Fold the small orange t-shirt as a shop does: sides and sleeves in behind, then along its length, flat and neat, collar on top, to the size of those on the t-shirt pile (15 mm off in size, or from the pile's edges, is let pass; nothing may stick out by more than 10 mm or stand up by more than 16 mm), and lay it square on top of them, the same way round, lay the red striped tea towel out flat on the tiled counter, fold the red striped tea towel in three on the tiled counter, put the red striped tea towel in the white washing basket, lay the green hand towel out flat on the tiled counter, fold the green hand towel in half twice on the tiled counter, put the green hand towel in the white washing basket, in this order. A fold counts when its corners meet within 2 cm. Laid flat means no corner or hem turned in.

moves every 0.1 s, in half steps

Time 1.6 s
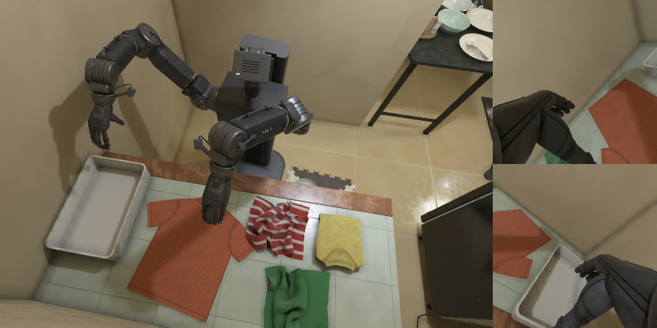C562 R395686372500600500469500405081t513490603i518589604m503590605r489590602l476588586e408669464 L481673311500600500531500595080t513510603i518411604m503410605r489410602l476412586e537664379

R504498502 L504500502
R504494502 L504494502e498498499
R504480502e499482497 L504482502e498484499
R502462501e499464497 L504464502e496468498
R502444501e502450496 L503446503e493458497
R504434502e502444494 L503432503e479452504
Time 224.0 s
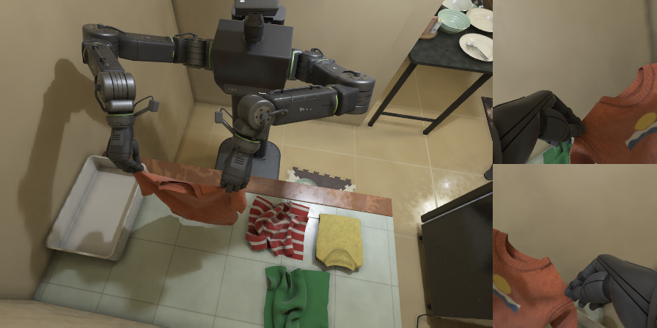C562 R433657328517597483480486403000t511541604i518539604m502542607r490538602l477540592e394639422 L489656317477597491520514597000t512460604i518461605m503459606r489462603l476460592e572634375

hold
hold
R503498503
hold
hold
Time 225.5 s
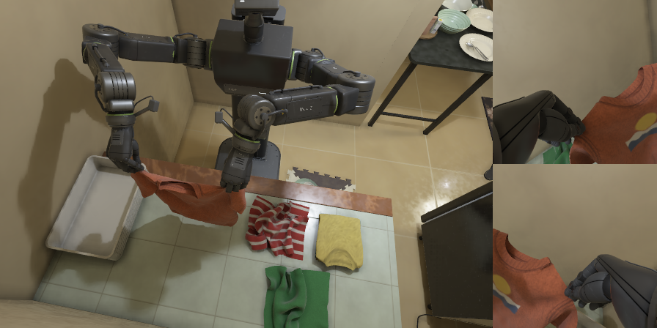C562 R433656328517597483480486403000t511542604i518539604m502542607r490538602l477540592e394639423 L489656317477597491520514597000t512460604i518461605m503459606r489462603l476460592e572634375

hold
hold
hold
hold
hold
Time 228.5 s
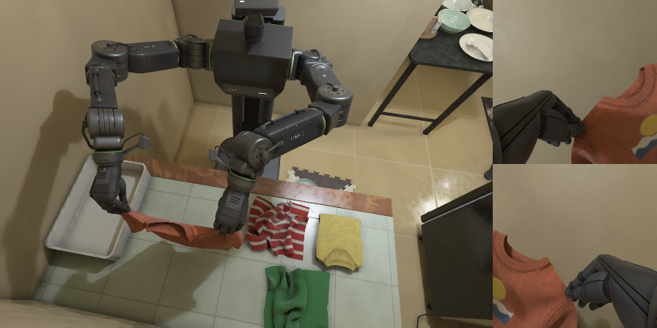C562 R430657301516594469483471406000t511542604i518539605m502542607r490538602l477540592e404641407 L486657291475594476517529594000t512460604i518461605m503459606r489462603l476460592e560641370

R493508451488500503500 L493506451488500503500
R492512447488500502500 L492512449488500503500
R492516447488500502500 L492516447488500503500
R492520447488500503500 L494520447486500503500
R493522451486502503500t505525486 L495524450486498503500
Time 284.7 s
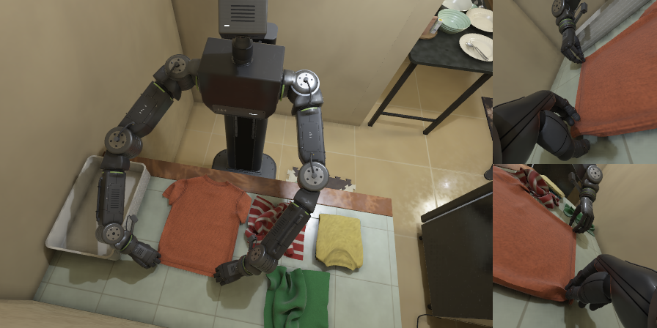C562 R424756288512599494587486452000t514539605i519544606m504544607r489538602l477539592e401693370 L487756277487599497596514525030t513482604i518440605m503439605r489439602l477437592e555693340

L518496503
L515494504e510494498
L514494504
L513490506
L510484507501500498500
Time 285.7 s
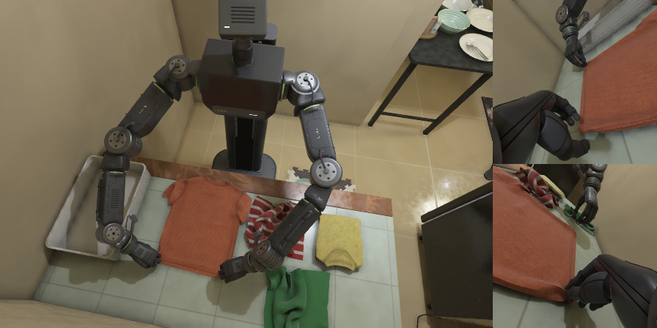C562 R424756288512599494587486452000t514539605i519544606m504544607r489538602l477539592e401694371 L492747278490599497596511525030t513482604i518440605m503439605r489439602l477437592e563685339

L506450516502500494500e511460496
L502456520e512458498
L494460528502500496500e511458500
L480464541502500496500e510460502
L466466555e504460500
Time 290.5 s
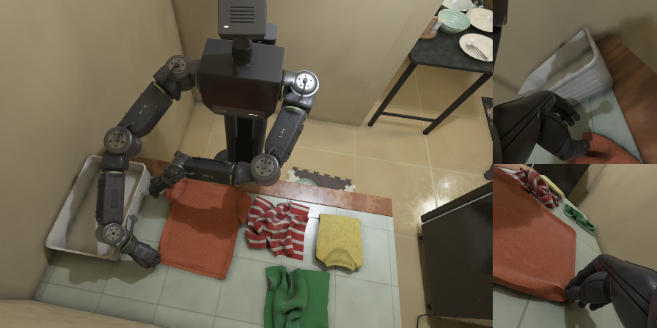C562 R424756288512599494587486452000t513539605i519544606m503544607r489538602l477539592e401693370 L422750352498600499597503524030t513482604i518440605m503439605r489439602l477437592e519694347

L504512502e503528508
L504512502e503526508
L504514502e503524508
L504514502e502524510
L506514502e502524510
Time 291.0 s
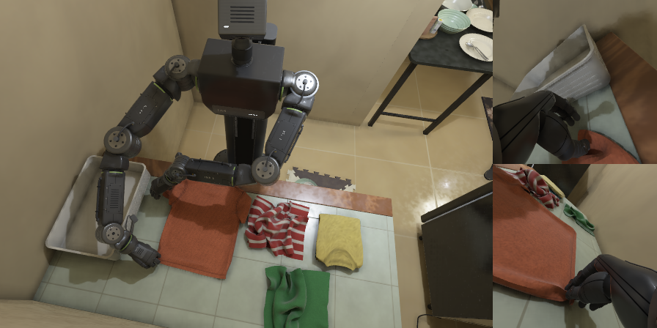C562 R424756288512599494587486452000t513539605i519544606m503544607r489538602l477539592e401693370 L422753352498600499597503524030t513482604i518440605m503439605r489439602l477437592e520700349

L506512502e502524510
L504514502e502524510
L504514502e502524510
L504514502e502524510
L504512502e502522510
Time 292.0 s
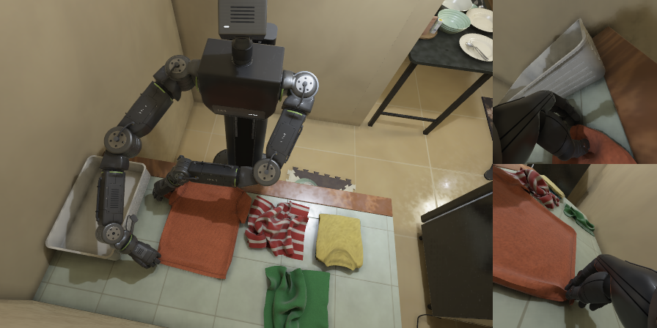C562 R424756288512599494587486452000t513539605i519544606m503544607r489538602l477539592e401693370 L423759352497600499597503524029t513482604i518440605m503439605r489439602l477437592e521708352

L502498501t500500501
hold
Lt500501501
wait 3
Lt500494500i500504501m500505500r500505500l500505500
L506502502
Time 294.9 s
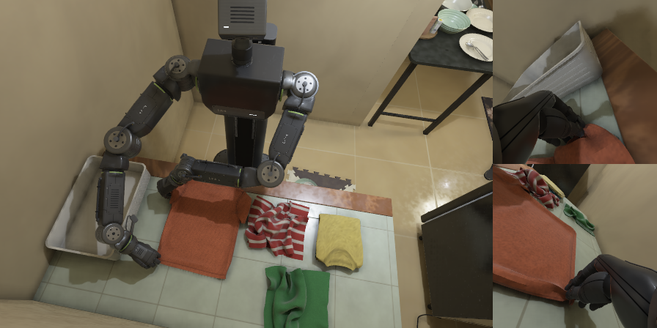C562 R424756288512599494587487452000t513539605i519544606m503544607r489538602l477539592e401693370 L426756353498600499597503524000t513463605i520455606m503459605r489462602l477460592e524708351

R507488503502500505500 L509454510
R507486503502500505500 L512450507499502502500
R508486501504500506500 L514448502
R509484499503500508500 L519448495500502504500
R511484500503498508500 L524450491499504506500
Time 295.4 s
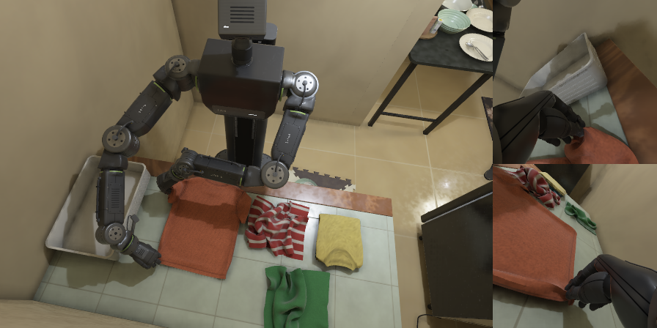C562 R425753288507600496587492452000t513539605i519544606m503544607r489538602l477539592e401691370 L428746354496600499597504523000t512463605i520455606m503459606r489462602l477460592e527704348

R510484502 L528452486499504506500
R510486502502498505500 L530454485499504506500
R510486502502498505500 L531460483
R510486502502498505500 L529468482498502504500
L521478487
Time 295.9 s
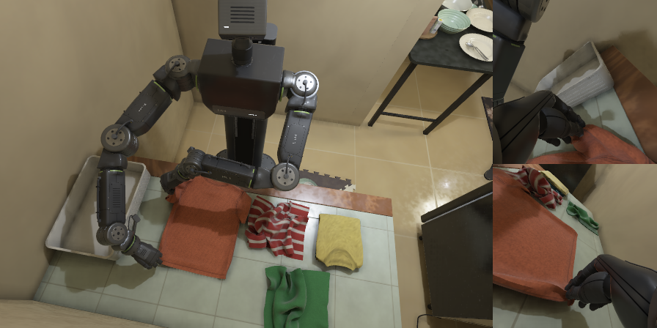C562 R426751288503600498588496453000t513539605i519544606m503544607r489538602l477539592e401688369 L434737350492600498597508521000t512462605i520455606m503459606r489462602l477460592e534701344

L511488494499502502500
hold
hold
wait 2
L504500502
hold
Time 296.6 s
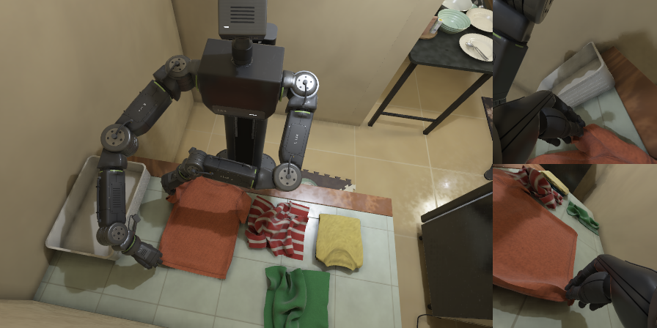C562 R426751288503600498588497453000t513539605i519544606m503544607r489538602l477539592e401688369 L435737349491600498598509520000t512462605i520455606m503459606r489462602l477460592e535700344

L504500502
hold
hold
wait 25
R509494499503500503500 L513490501499500502500e513492495
R516488498504500506500 L523482501499502506500e527492492
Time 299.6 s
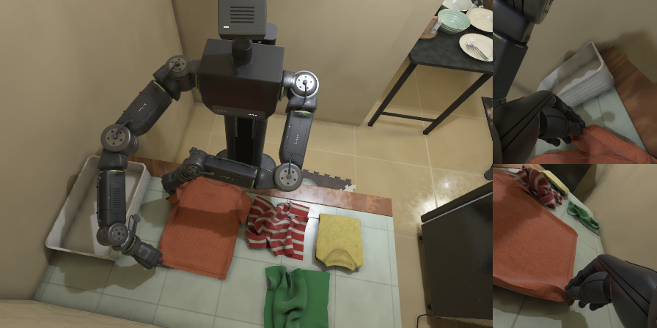C562 R426751288503600499588497453000t513539605i519544606m503544607r489538602l477539592e401688368 L435737349491600498598509520000t511462605i520455606m503459606r489462602l477460592e536700344

R522484499504500511500 L534476502499502508500
R527482498506498511500 L539476499498502510500
R527484498507498514500 L542476498498502510500
R528484497507498514500 L544480499497504512500
R529488497507498514500 L548486499497504512500
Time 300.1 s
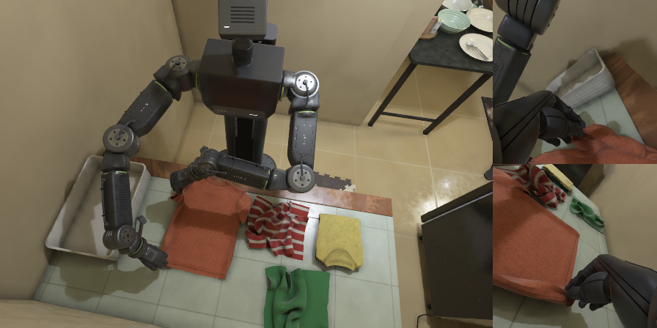C562 R431748287493600504588508454000t513539605i519544606m503544607r489538602l477539592e405684365 L443731349483599497597517518000t511462605i520456606m503459606r489462602l477460592e546700342

R529492497507498514500 L551492498497504512500
R529496497507498514500 L556500496499504513500
R528498497505500513500 L559508495499504513500
R527500498505498513500 L561516496499504513500
R527502498505498513500 L561524496498504514500
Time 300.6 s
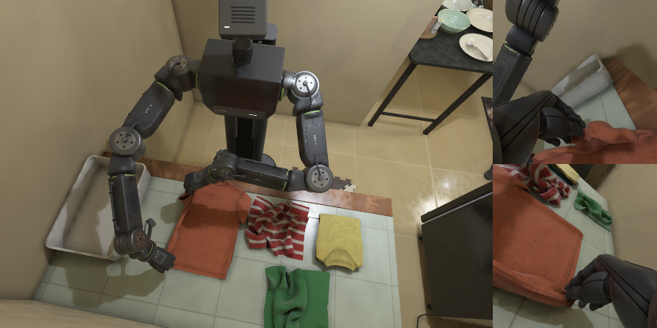C562 R437747286484598508588518456000t513539604i519544606m503544607r489538602l477539592e411682362 L455733347474596496595526515000t511462605i520456606m503458606r489462602l477460592e561703344

R527504498505498513500 L559528495498504514500
R525504498505498513500 L557532494497504512500
R522506499506498511500 L551532493497504512500
R522508501506498511500 L546532494498502510500i494528484
R520510500504498511500 L542534494499502508500
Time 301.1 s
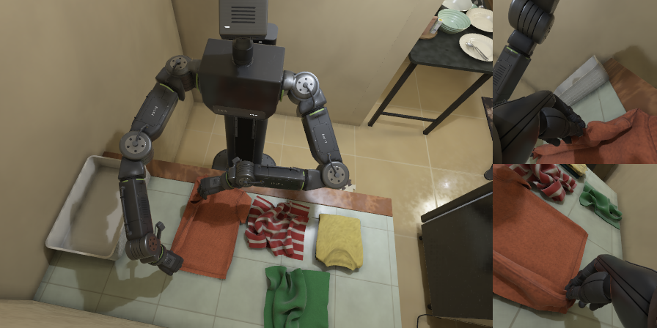C562 R441749285475596512586528458000t513539604i519544606m503544607r489538602l477539592e418682358 L466739346465594495593535512000t511461605i520456606m503458606r489462602l477460592e576707350

R517510501504500511500 L539536495499502506500
R515512500503500508500 L537538496499502506500
R515512500503498508500 L534540497499502506500
R513514501503498508500 L529538497499502506500
R513512501503498508500 L525538498499504506500
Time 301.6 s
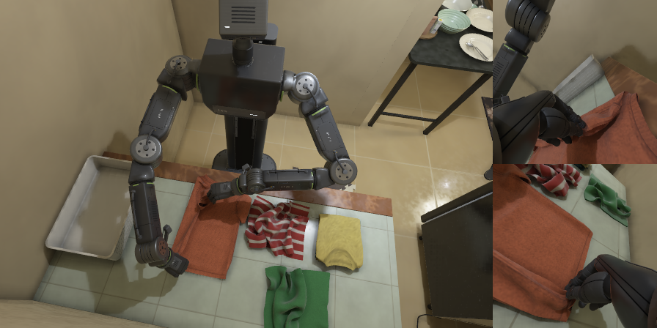C562 R444752284469594515585534459000t513539604i519544606m503544607r489538602l477539592e426684356 L473747344461592495591540511000t511461605i520456606m503458606r489462602l477460592e584708355

R512512503503500508500 L520536498
R509512504501500507500 L519532497500502504500
L511520500
L506510501499500502500
hold
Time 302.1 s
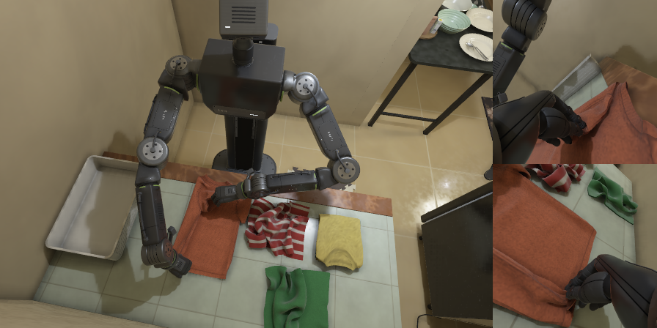C562 R445754284466593516584538460000t513539604i519544606m503544607r489538602l477539592e430685355 L476752344458591496590542509000t511461604i520456606m503458606r489462602l477460592e587708356

hold
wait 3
R498498504 L496498505
R498498506
R498500506 L496498505
hold
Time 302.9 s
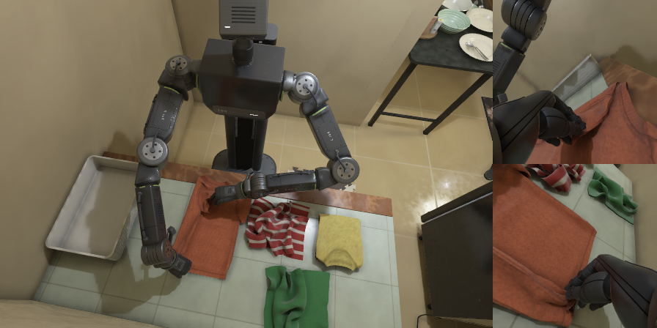C562 R445754284466593516584537460000t513539604i519544606m503544607r489538602l477539592e430685355 L475752344458591496590542509000t511460604i519458606m503457606r489462602l477460592e587708356

hold
hold
hold
R502498505502498501500 L503502503499498502500
R505498504 L506504507
R507500503501498503500 L509504508499496502500
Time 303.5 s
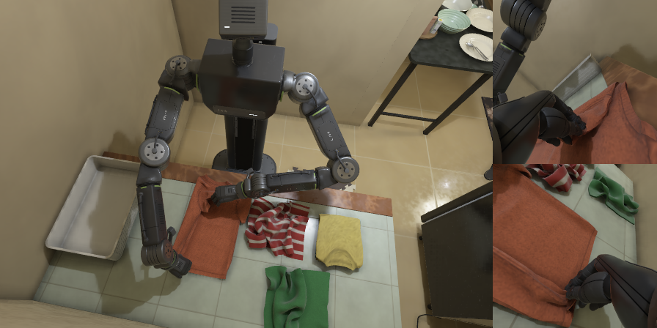C562 R446754284466593516584538461000t513539604i519544606m503544607r489538602l477539592e431686355 L476753344458590495590543510000t511460604i519458606m503457606r489462602l477460592e587709357

R507500503501498503500 L513504510498494504500
R507502503501498503500 L512506512498492504500
R507500503501498503500 L512508512498494504500
R507500505501498503500 L513506510498494504500
R507500505501498503500 L511506509
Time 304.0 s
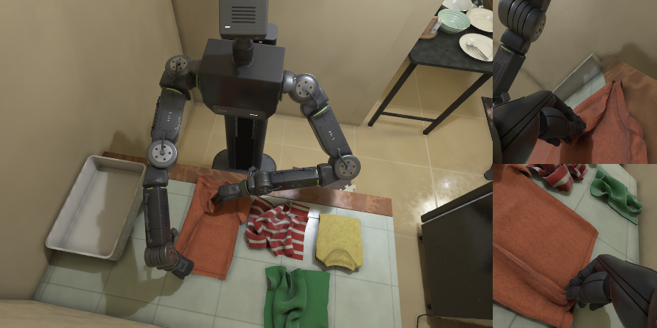C562 R447755283464592517584540462000t513539604i519544606m503544607r489538602l477539592e437687354 L478754346456589493588545513000t511460604i519458606m503457606r489462602l477460592e590713362

R504500506 L506502507499496502500
hold
R499498506499500502500
hold
hold
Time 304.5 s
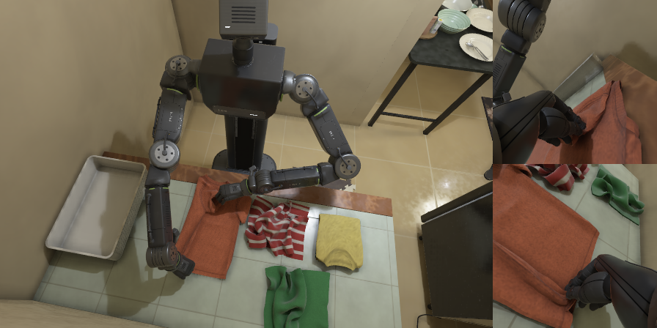C562 R447755283463591517583541463000t513539604i519544606m503544607r489538602l477539592e438688354 L479755346455589492588546515000t511460604i519458606m503457606r489462602l477460592e591714364

hold
Rt505536476i496477488m502488492r500502500l500502500 Lt508464476i495522487m502512493r500498500l499498500
Rt502515492i498492496m501500497r500507500l498510501 Lt504484491i498508495m501500497r499490501l498492501
Rt500487500i500509499m501514500r498520501l499518501 Lt502512500i499488500m500485500r499482501l499479501
Rt500477500i499516499m502517500r499521500l500519500 Lt501525502i501479502m501486499r500483500l501480500
Rt501475500i499517498m502515499r501514500l501512499 Lt501533503i499480502m502485499r501490499
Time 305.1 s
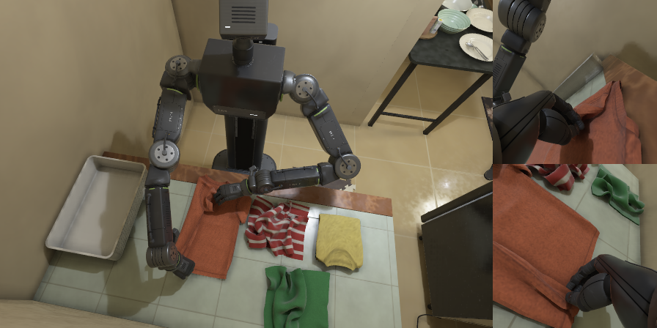C562 R447755283463591517583541463011t513530604i519552605m503556606r488555603l475556593e438688354 L479755346455589492588546515002t511463602i519452604m502445606r489446603l475442593e591715364

Rt500485500i499511500m501507499r501507499l501506499 Li499486501r501492499l501494499
Rt500495500i500503500m500502499l501504499 Lt500509501m501497500
Rt500501500m500499500 Lt500501500
Rt500501500i500499500 Lt500498500
Rt500501500 Lm500501500
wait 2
L501500503
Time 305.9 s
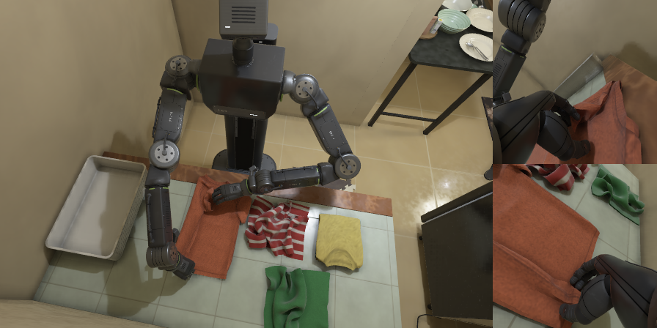C562 R447755283463591517583541463032t513517604i518562605m504561605r489562602l477564591e438688354 L479755346455589492588546515033t513483604i518438605m503438605r490438602l476437592e591715364

R505498504 L507500503
R512498503e553514499 L514500504
R518498503e550512500 L520500504
R522496505e529504499 L524498504502500501500
R517498507 L526498505
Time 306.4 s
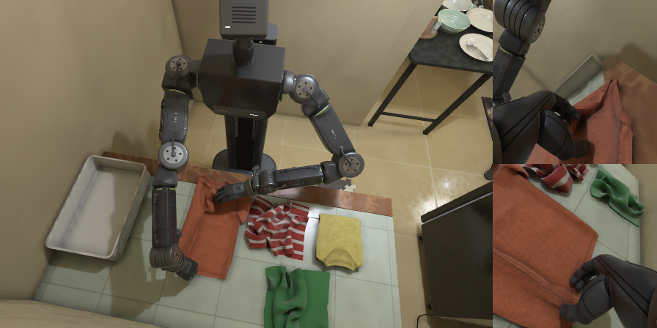C562 R450755283463591517583541463032t513517604i518562605m504561605r489562602l477564591e445689354 L482755347455589492588546515032t513483604i518438605m503438605r490438602l476437592e594713365

L526498505
R501498507 L517500505
Lm500501500
hold
hold
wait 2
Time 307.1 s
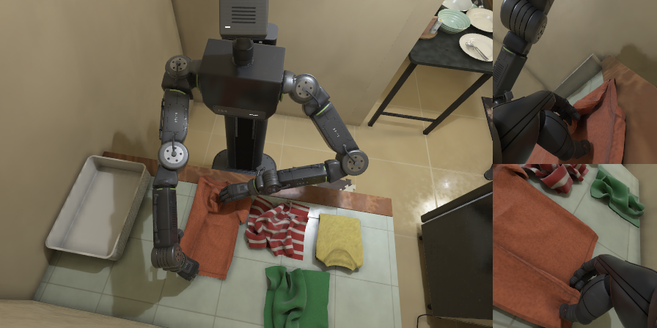C562 R451755283463591517583541463032t513517604i518562605m504561605r489562602l477564591e445689354 L486755347455589493588546515032t513483604i518438605m503438605r490438602l476437592e597711366

R499496506499502497500e478492501 L504498502499502497500
R501494507496504494500 L510496502
R501490507495506491500 L517494501500502496500
R502486510496508489500 L519492502502502496500
R502480510496508489500 L523488501500504496500
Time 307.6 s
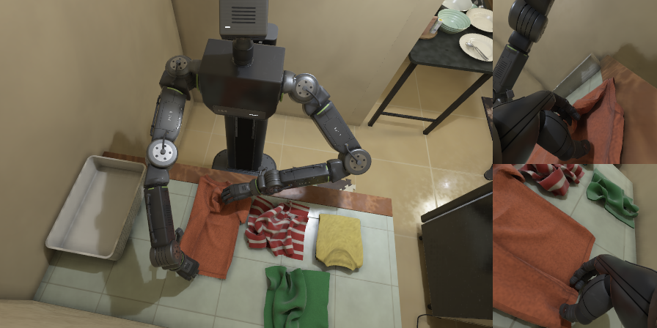C562 R452754283466593516584537460032t513517604i518562605m504561605r489562602l477564591e435685354 L488754347457590493589544514032t513483604i518438605m503438605r490438602l476437592e599708365

R504476511495508487500 L525486502500504496500e513452484
R506470511492510483500 L530480502500506489500e512438477
R505464513491510481500 L530472502503508484500e509430473
R506454516488510477500 L532462503503510477500e506422472
R507448518488510477500 L532452503502512475500
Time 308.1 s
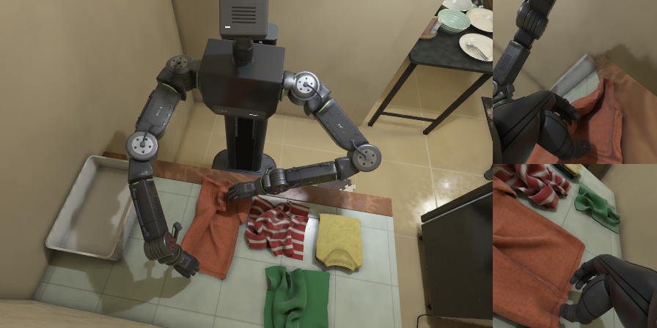C562 R453748285478597512584525452032t513517604i518562605m504561605r489562602l477564591e421679357 L494750347464593496593536510032t513483604i518438605m503438605r490438602l476437592e602695362

R514444519486510477500 L535450500502512475500
R521446518488506477500 L534448497502514475500
R533448514489504480500 L533450494501514477500
R545450511490502483500 L532450492501514478500
R556452507492500483500 L532454492502514481500
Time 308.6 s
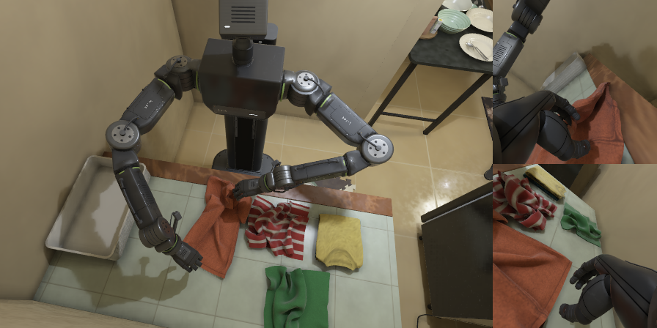C562 R458738287492600504584509447032t513517604i518562605m504561605r489562602l477564591e411673361 L502741346479598498598521503032t513483604i518438605m503438605r490438602l476437592e603681359

R563456505491500485500 L529456493501514483500
R564462503493500486500e514486493 L527460494500514485500e502478501
R559466504492500488500e513490495 L522464494499512487500e500472500
R540476502e514492493 L514474497499508491500
R523488503
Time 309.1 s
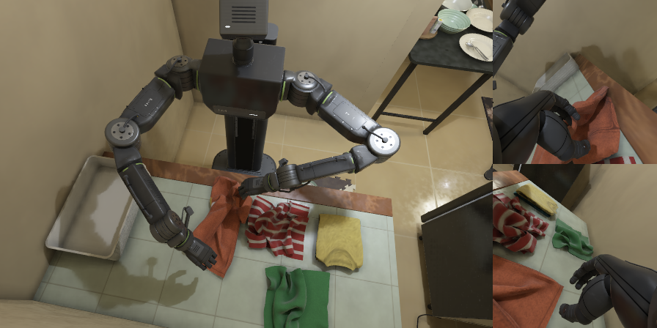C562 R472729287502600498584497447032t513517604i518562605m504561605r489562602l477564591e412670360 L508732344490600500599509493032t513483604i518438605m503438605r490438602l476437592e605674360

hold
L499498502501500498500
hold
hold
R498498504
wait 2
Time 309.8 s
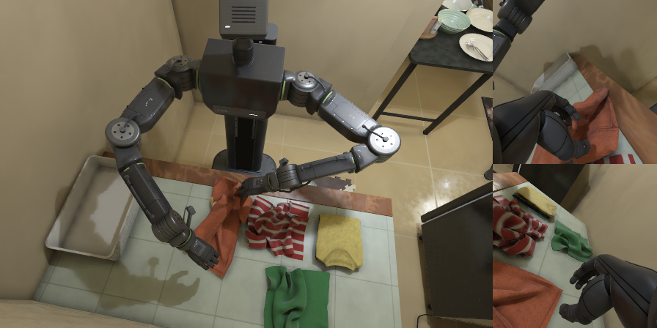C562 R473729287503600498585496447032t513517604i518562605m504561605r489562602l477564591e412670360 L508731344492600500599508492032t513483604i518438605m503438605r490438602l476437592e604674360

R485504511t500498500i500502500m500503500r500503500l500503500
R468510519
R453518528500498500500t500498500
R445524531
R444532535
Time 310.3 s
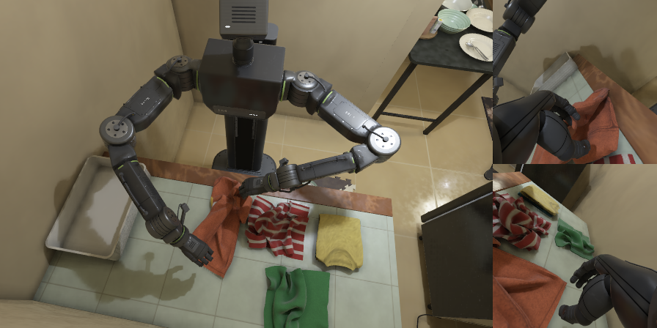C562 R466731290503600498585496447036t513515604i518564605m504564605r489565602l477566592e406671363 L508731344492600500599508492032t513483604i518438605m503438605r490438602l476437592e604674360

R444538535501498498500e459518526
R445542533
R448546530502498501500
R453550528502498501500
R457550525502496501500
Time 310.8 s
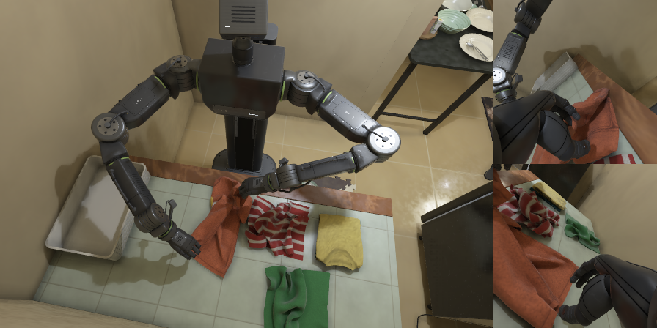C562 R455741297503600498585496448037t513515604i518564605m504564605r489565602l477566592e398675369 L508731344492600500599508492032t513483604i518438605m503438605r490438602l476437592e604674360

R463550521
R471544518
R482528512499498502500
R491514507
hold
